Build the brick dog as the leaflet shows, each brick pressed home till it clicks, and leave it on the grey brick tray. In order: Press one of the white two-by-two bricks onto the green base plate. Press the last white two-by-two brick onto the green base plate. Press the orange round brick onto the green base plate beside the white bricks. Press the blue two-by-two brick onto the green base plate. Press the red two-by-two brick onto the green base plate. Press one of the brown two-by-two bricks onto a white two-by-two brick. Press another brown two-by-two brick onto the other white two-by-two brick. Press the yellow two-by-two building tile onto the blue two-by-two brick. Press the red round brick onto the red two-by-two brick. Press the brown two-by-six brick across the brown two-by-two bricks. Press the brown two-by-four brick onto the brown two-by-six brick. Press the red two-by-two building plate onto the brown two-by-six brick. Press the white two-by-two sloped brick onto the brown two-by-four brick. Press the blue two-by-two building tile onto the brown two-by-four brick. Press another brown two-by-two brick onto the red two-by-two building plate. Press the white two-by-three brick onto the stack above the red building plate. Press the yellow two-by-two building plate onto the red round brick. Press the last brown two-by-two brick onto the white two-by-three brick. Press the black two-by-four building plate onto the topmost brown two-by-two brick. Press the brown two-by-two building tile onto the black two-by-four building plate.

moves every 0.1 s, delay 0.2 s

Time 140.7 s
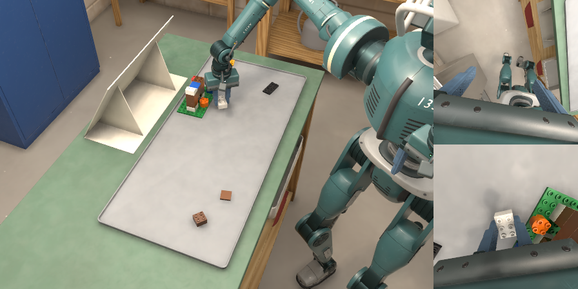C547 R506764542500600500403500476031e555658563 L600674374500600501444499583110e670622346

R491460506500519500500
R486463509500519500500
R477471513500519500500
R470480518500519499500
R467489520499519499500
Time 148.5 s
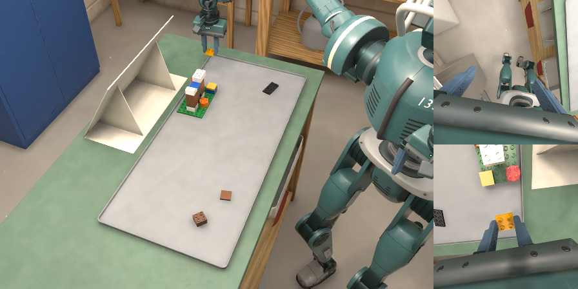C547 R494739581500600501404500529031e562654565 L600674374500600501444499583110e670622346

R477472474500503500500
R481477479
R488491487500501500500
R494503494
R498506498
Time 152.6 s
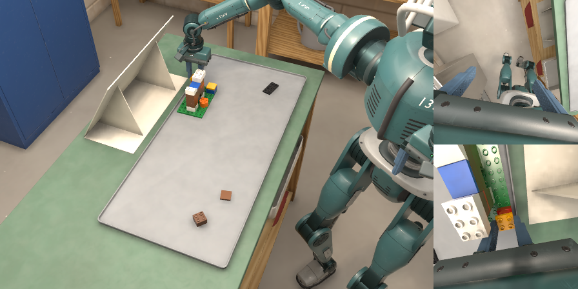C547 R482758566500600500406500535031e548669560 L601674374500600501444499583110e670622346

hold
hold
R500506500
R500501500500500500510
R500500500
hold
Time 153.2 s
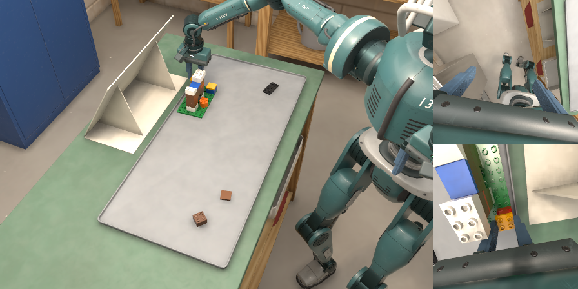C547 R482758566500600500406500535031e548670560 L601674374500600501444499583110e670622346

hold
R500497500
R499487500
R499474500
R500460499
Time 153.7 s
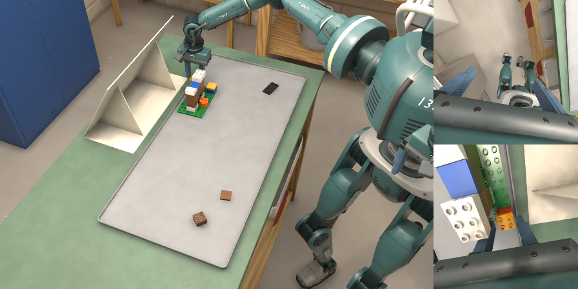C547 R482757566500600500406500535041e548669561 L600674374500600501444499583110e670622346

R501454495500501500500
R501460480500504500500e510486504
R502473463500506499500
R502489453500507499500
R503501449500508500500
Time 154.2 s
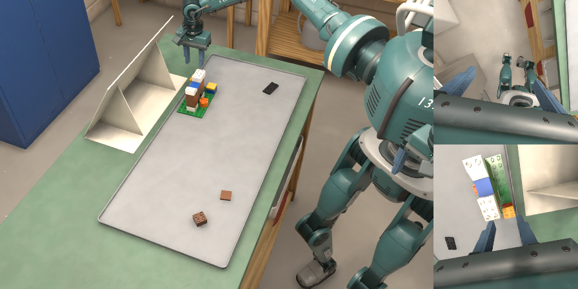C547 R482737560500600500408500538041e553661562 L601674374500600501444499583110e670622346

R503507447499508500500
R503508447499508500500
R503509446500508500500
R502509446500507500500
R502508447500507500500
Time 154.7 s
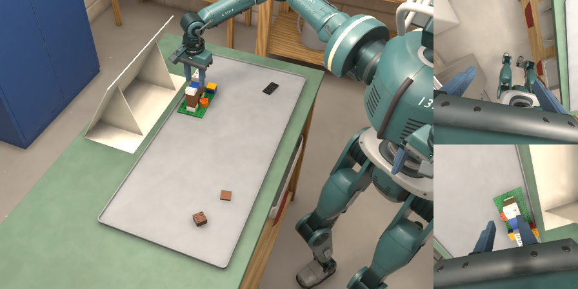C547 R484738532500600500414500551041e551663561 L600674374500600501444499583110e670622346

R502508447499508500500
R503508448499508500500
R503508447500508500500
R502508446500508500500
R502508447500508500500
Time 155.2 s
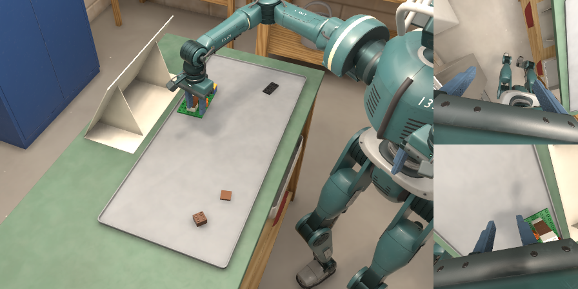C547 R485743504500600499422501562041e542680555 L600674374500600501444499583110e670622346

R503509447500508500500
R503509447500507501500
R502508447500507501500
R502508447500508500500
R503509446500508500500
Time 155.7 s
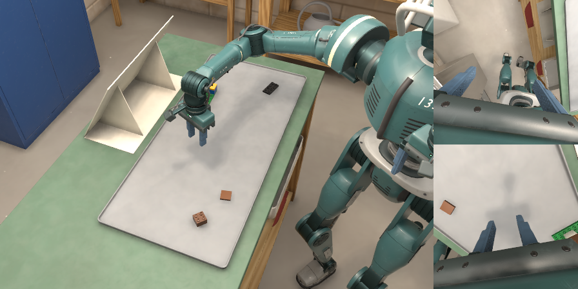C547 R487747475500600500431500573041e531698538 L600674374500600501444499583110e670622346

R503509446499508500500
R503508447499507500500
R503508447500507500500
R503509446500508500500
R502510448500508500500
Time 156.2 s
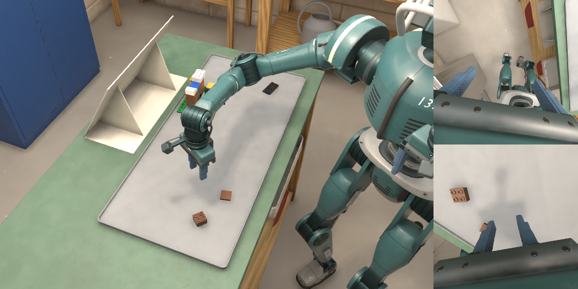C547 R489752446500600500443500582041e524708514 L600674374500600501444499583110e670622346

R502513455500507501500
R502516463499505501500
R501517476499504500500
R501515488
R500510496500501501500
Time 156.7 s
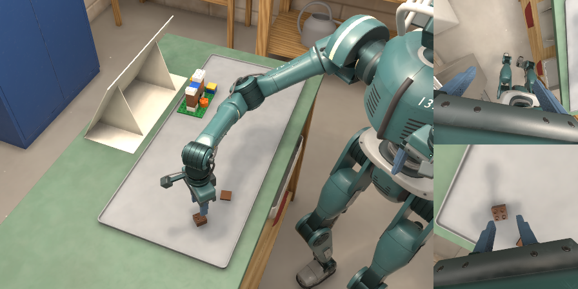C547 R490759422500600500453500588041e524710490 L600674374500600501444499583110e670622346

R500504499
hold
hold
R500505500
R501510500
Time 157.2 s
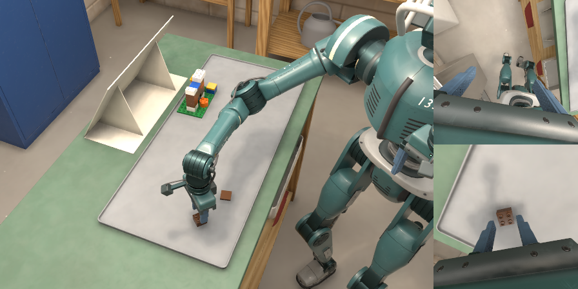C547 R490762420500600500455500589041e525712487 L600674374500600501444499583110e670622346

R501512500
R500510499
R500508499
R500506500
hold
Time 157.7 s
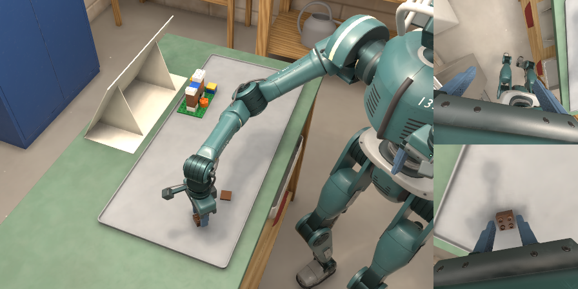C547 R490767420500600500455500589041e526713486 L600674374500600501444499583110e670622346

hold
R500500500500501500460
hold
hold
hold
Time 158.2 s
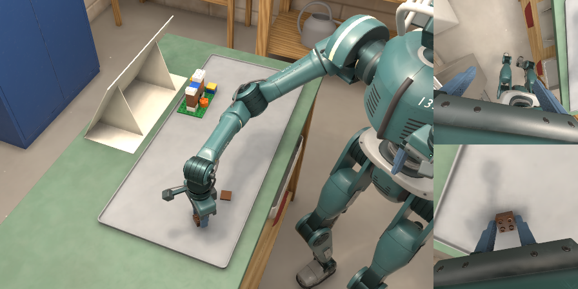C547 R490768420500600500456500590033e526713486 L600674374500600501444499583110e670622346

hold
hold
R500493506500499500500
R500486516500497500500
R499483532500494500500
R498485546500492499500
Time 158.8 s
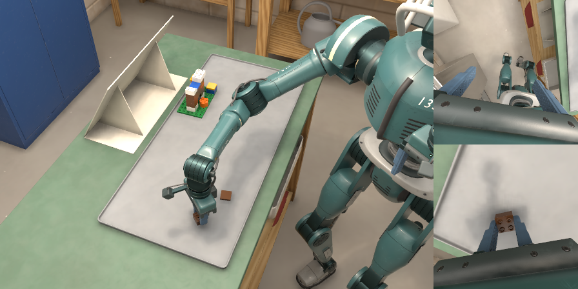C547 R490766422499600500455500589031e526713487 L600674374500600501444499583110e670622346

R498485554500491499500
R499486555500491499500
R499486555500491500500
R498486555500491500500
R498486556500491499500
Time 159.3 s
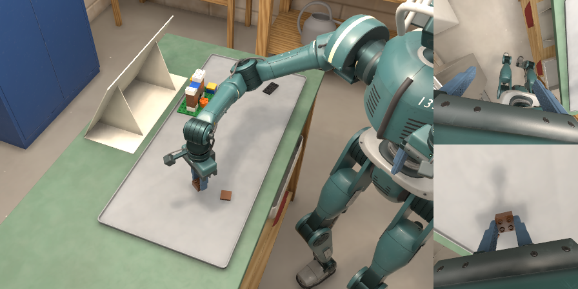C547 R489758447500600500442500581031e525710511 L600674374500600501444499583110e670622346

R498486555501490499500
R499486554501490500500
R499486554500491500500
R499485555500491499500
R498485556500491499500
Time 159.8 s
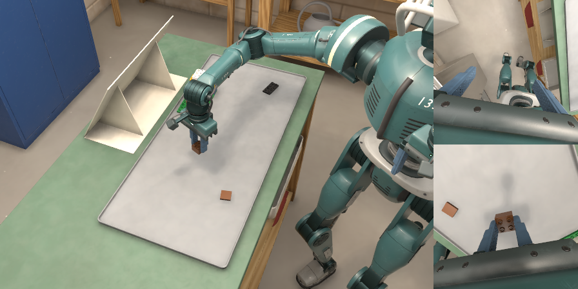C547 R488750477500600500428500570031e530699536 L600674374500600501444499583110e670622346

R498486554500491500500
R498486554500490500500
R499486555501490500500
R499486555501491500500
R499486555500491500500
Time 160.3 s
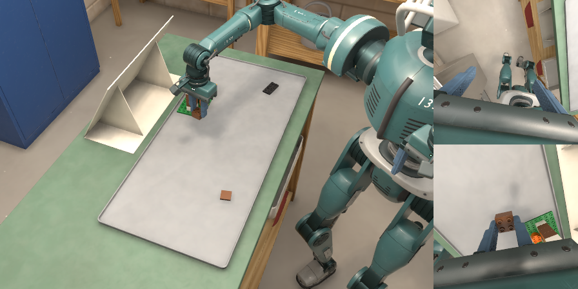C547 R487742506500600499417501556031e542680555 L600674374500600501444499583110e670622346

R498486554500491499500
R498486554500491499500
R498488554500490500500
R499492550500491500500
R499498542501493500500
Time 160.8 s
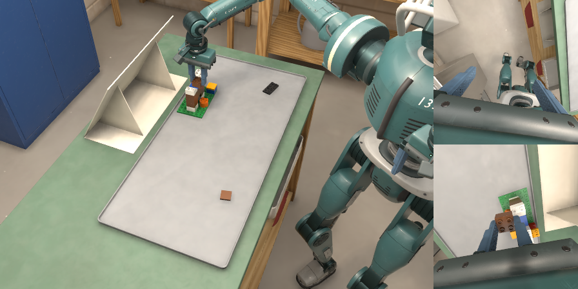C547 R486735536501600499409501541031e552660562 L600674374500600501444499583110e670622346

R499507525501496500500
R500512511
R500510502
hold
hold
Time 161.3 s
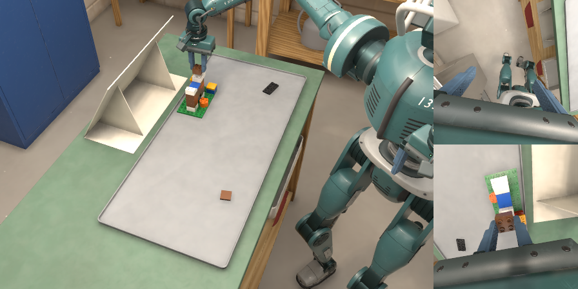C547 R486737551501600500406501533031e555657563 L600674374500600501444499583110e670622346

hold
R499501502499500500500
R499502504499501500500
R499503503
R499504500
R500504500
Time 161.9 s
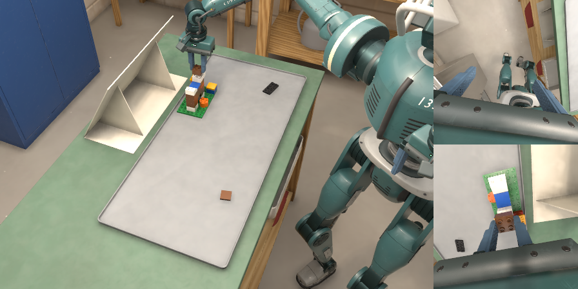C547 R485738552500600499406501534031e555657563 L600674374500600501444499583110e670622346

R500504500
R500503500
R500503500
R500505500
R500507500
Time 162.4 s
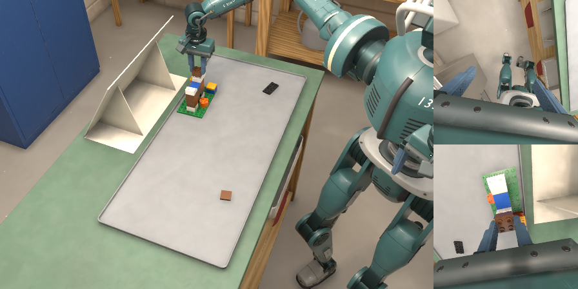C547 R485739552500600499406501534031e555658563 L600674374500600501444499583110e670622346

R500510500
R500512500
R500510500
hold
hold
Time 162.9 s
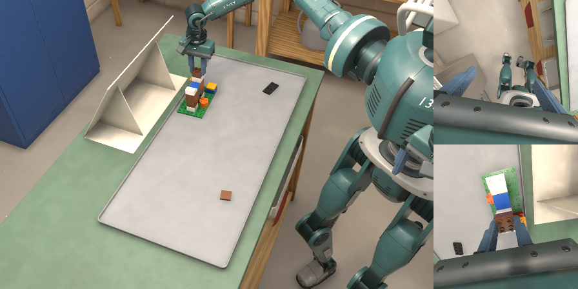C547 R485741552500600499406500534031e554659562 L601674374500600501444499583110e670622346

R500505500
R500501500500500500510
R500500500
hold
hold
R500497500
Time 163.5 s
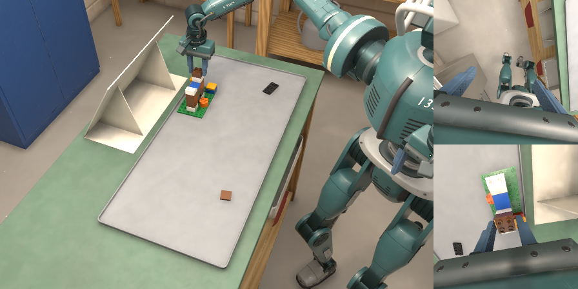C547 R485741552500600499406500534041e554658563 L600674374500600501444499583110e670622346

R500488500
R503478500
R515477503500501499500
R529483506500503500500e525477505
R540499507500505500500
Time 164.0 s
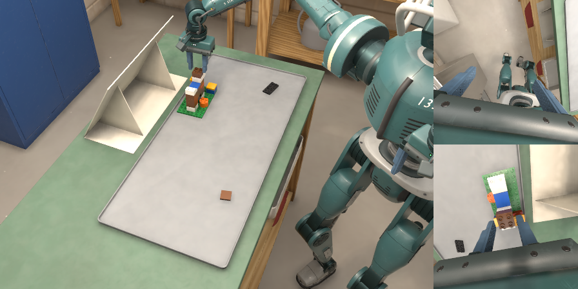C547 R486736552500600499406500534041e556656563 L600674374500600501444499583110e670622346

R545513508500506500500
R548521509500506499500
R547522509500506499500
R547522508500506500500
R546522508500506500500
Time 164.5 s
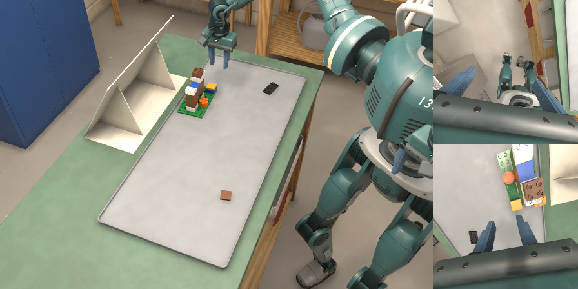C547 R506737556500600500409500542041e570644565 L600674374500600501444499583110e670622346

R547522508500506500500
R547522509500506500500
R546522509500506499500
R545522508500505499500
R541522507500505500500e508500501
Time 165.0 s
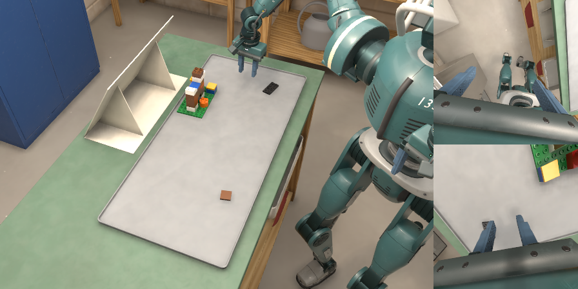C547 R531749561499600500415500553041e581637564 L600674374500600501444499583110e670622346

R534520506500505500500e504503502
R523517504e498504502
R514513503500502499500e494504501
R506507502
hold
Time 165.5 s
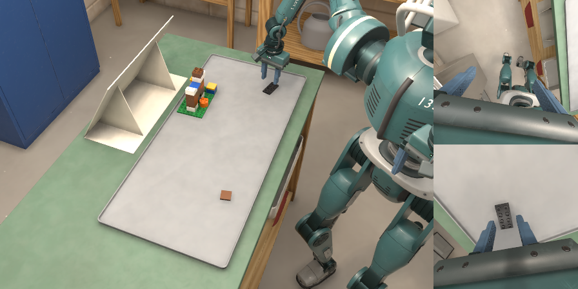C547 R551760565500600500420500560041e583637564 L601674374500600501444499583110e670622346

hold
hold
R499507500500501500500
R499513501
R500515501500501500500
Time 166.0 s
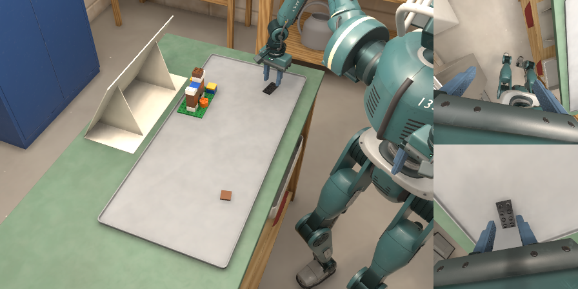C547 R553762565500600500420500561041e582637564 L600674374500600501444499583110e670623346

R500513500
R500510500
R500507500
hold
hold
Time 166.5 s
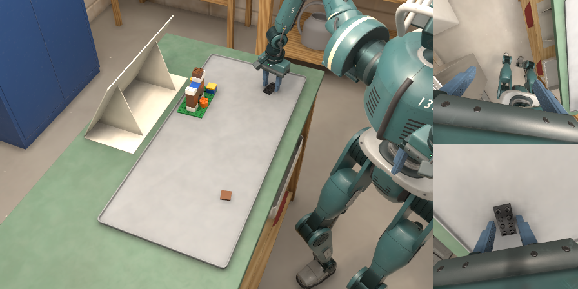C547 R552769565500600500421500562041e576642565 L600674374500600501444499583110e670623346

hold
R500500500500500500460
hold
hold
hold
hold
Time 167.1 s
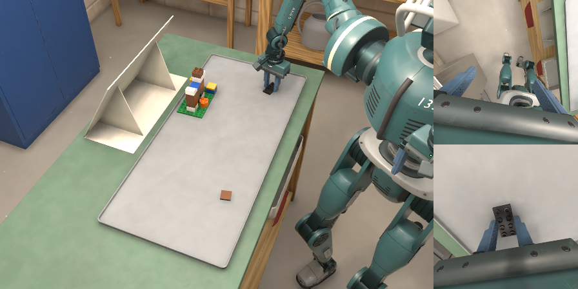C547 R553769565500600500421500561032e575643565 L600674374500600501444499583110e670623346

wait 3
R500489500
R498477500500501500500
R489471498500506500500
R479472496500512500500
R471475494500517500500
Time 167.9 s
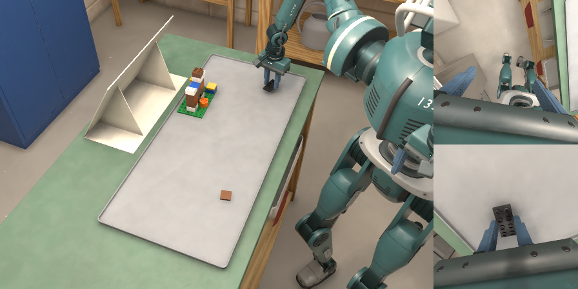C547 R552764565500600500422500562031e579639564 L600674374500600501444499583110e670622346

R467480493500519500500
R465482494500519500500e492499499
R465483494500519500500e491500499
R465483493500519500500e488501498
R465484493500518500500
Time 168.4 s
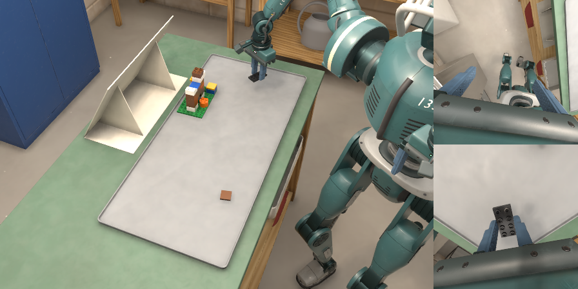C547 R537752562500600500443500582031e579634562 L600674374500600501444499583110e670622346

R464483493500519500500
R465484493500519500500
R465483494500519500500
R465483494500519500500
R465483494500519500500
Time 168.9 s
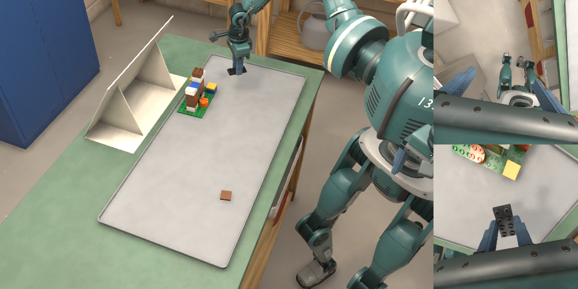C547 R518742558500600500476500597031e571635560 L600674374500600501444499583110e670622346

R464484493500519501500
R465484493500518501500
R465485493500519500500
R464488494500519500500
R466493494500517500500
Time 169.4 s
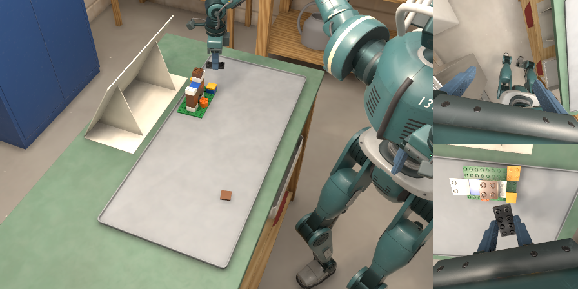C547 R499733555500600500511500599031e562638558 L600674374500600501444499583110e670622346

R478503496500510500500
R491511498
R498509500500501501500
hold
hold
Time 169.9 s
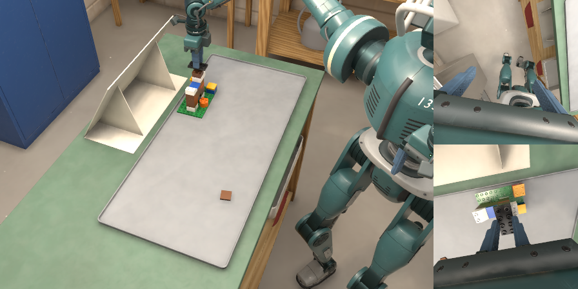C547 R485732552501600499534500594025e553645557 L600674374500600501444499583110e670622346

hold
hold
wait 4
R500501499501500501500
R500502499
R500503499501500501500
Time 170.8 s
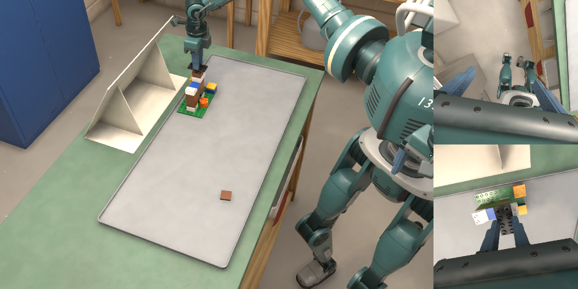C547 R485733552500600499534501594025e553645557 L600674374500600501444499583110e670622346

R500503500
R500503500
R500503500
R500505500
R500507500
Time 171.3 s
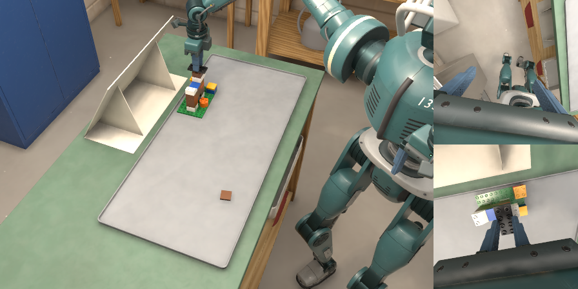C547 R485734552499600501534500594025e553645557 L600674374500600501444499583110e670622346

R500509500
R500512500
R500510500
hold
R500510500
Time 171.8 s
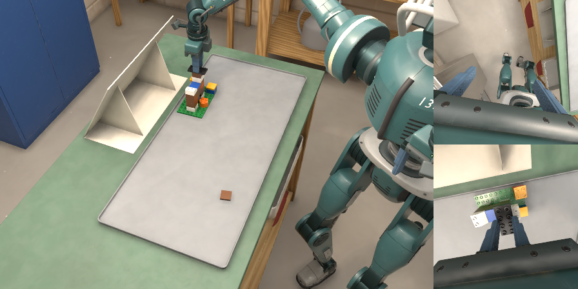C547 R485736552498600501534500594025e552646557 L601674374500600501444499583110e670622346

hold
R500509500
R500505500
R500501500500500499510
hold
R500499500
hold
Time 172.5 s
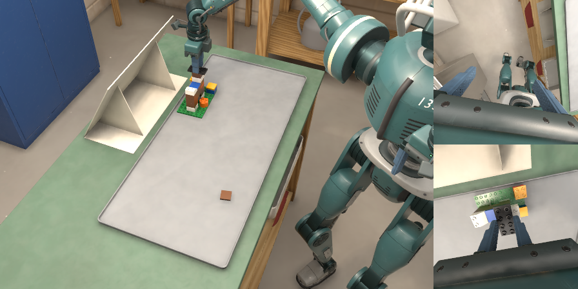C547 R485736552499600501534499594034e552646557 L600674374500600501444499583110e670622346

R500497499
R500489497
R502480492500499500500
R505484476
R508494463500498500500e502493497
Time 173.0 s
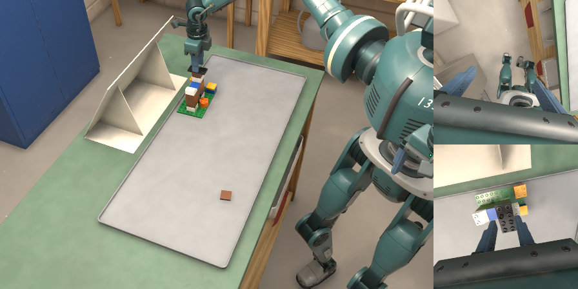C547 R485732551499600501534499594035e552644556 L600674375500600501444499583110e670622346

R506501472e502504503
R502500489e505513510
Re506518513
Re505519512
Re504519510
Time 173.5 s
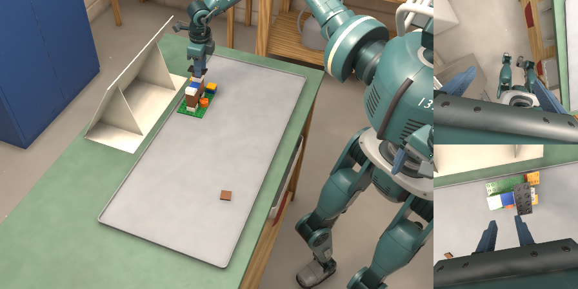C547 R488730539499600501532499595035e554643557 L600674374500600501444499583110e670622346

Re504518509
Re503516507
Re502516506
Re503517506
R499500500e502516505
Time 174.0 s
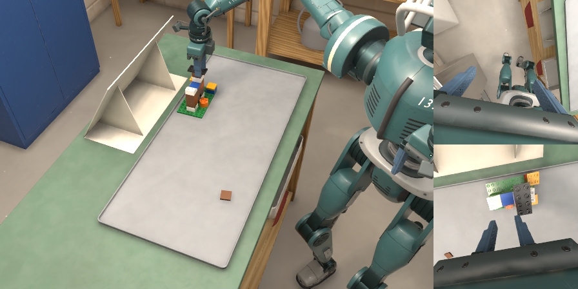C547 R488730540499600501532500595035e557653562 L600674374500600501444499583110e670622346

R500501499500500500506e501514504
R503505484500499500500e499511502
R508512463500498500500e492510498
R510516451500497500500e487512495
R510516449500497500500e483517493
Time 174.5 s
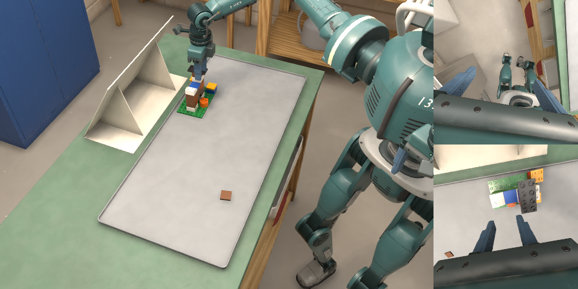C547 R489731535499600500531500595041e557661565 L600674375500600501444499583110e670622346

R510517450500498500500
R510516450500498500500
R511517450499497500500
R510516450499497500500
R511517450
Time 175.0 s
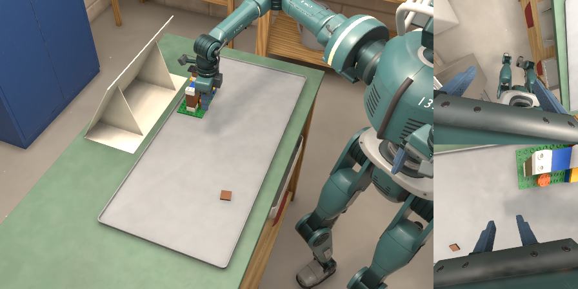C547 R495740508499600501527499596041e548670560 L600674374500600501444499583110e670622346

R510516451500498500500
R510516450500497500500
R510516450500497500500
R511517450499497500500
R510517451499498500500
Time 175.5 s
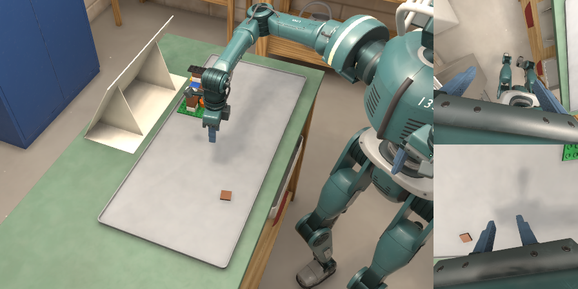C547 R500749481499600501522500598041e536686549 L600674374500600501444499583110e670622346

R510517450500498500500
R510516450500497500500
R510515454
R509513460499498500500
R507510469499498500500
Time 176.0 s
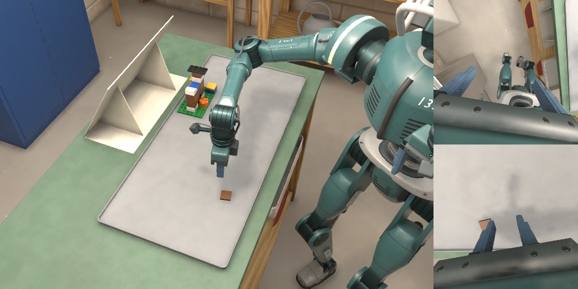C547 R506758455500600501517500599041e527702529 L600674374500600501444499583110e670622346

R504507478
R502504489
R501501496500500500500
hold
R500500500
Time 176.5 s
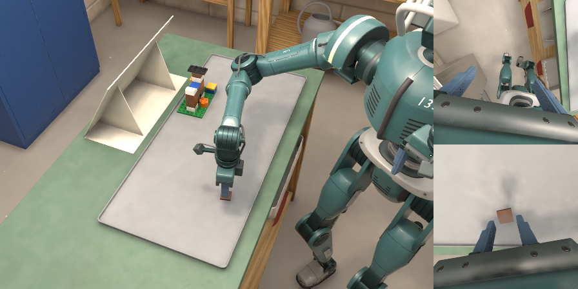C547 R509762442500600500515500599041e525709516 L600674374500600501444499583110e670622346

hold
R500505500
R501511499
R501514499
R501513500
R500511500
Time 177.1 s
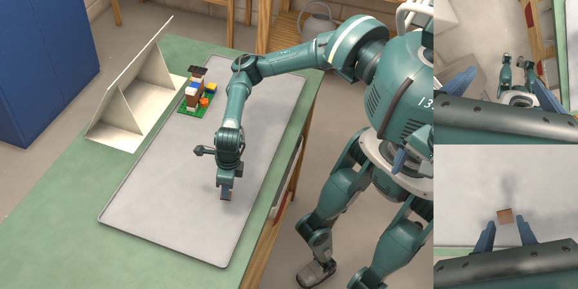C547 R509765442500600500515500599041e526709515 L600674374500600501444499583110e670622346

R500508500
R500504500
R500502500
hold
R500500500500500500460
